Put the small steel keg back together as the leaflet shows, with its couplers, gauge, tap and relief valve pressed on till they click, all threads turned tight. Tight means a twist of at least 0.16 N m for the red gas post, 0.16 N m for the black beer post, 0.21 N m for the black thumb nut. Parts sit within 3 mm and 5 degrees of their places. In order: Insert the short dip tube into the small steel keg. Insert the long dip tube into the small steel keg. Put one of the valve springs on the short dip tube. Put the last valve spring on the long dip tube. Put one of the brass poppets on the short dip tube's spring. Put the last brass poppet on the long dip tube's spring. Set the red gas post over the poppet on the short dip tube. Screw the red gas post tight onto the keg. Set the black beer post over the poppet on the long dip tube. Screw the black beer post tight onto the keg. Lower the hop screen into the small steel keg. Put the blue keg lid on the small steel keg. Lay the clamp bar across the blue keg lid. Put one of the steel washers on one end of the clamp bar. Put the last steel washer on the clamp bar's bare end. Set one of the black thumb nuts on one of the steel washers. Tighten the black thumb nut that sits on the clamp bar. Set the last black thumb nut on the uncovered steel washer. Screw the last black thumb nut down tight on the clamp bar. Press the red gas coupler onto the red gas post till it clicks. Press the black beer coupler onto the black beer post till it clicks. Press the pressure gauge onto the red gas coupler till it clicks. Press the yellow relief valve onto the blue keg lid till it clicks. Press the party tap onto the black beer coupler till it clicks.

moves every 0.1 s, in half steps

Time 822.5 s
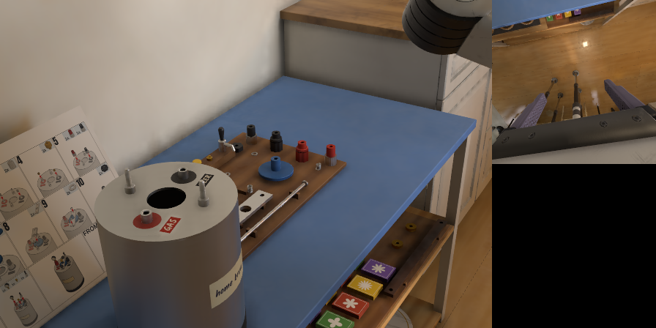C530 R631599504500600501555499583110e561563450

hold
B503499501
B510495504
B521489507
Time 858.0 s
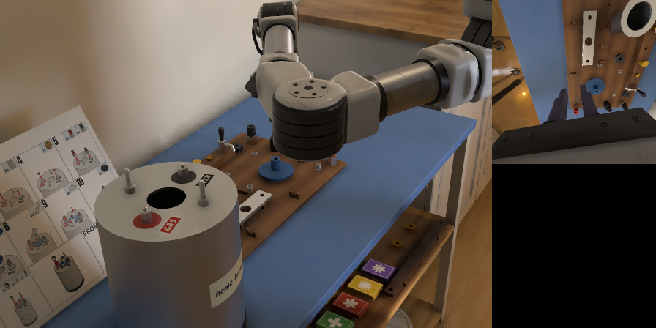C530 R514649535504600508411500545024e516594439

R532540554498540502500
R532540552498540502500
R530540552498540502500
R530540554498540504500
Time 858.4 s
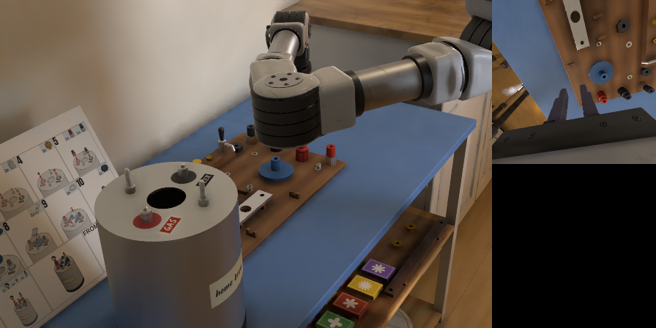C530 R521658546504600505427500569024e510597453

R528540554498540504500e478518568
R530538554498540504500e482520572
R530538554498538504500e485520575
R530540554498538504500
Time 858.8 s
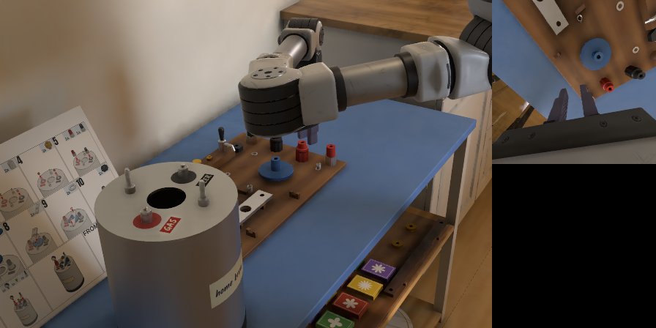C530 R527666557502600501450500586024e506600468

R528542552498538504500
R527542547500536504500
R520548537500528502500
R513552524500518502500
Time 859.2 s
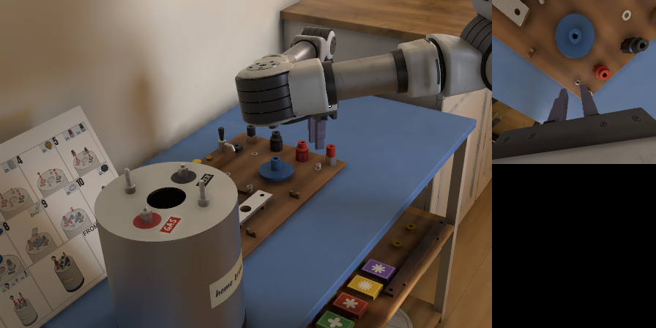C530 R533675567500600500472500596024e505604481

R505542511
R502528502500502500500
R500512502
hold
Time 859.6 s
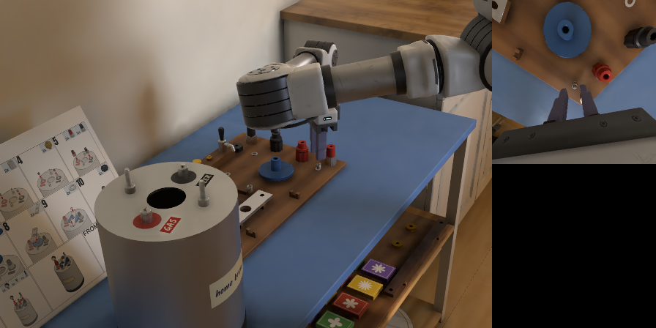C530 R533682568500600499476501597024e505607484

R500500500
hold
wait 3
R502514500502500500500
R504528500
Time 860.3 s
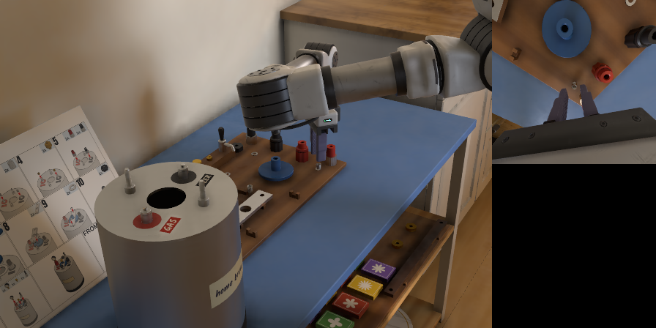C530 R534684568500600500476500597024e505607483

R502536500
R500534502
R500528500
R500520500
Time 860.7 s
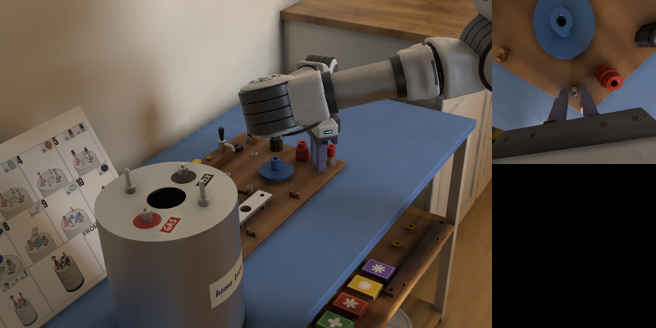C530 R534690568500600500476500597024e506610484

R500514500
R500508500
R500504500
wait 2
R500502500500500500476
hold
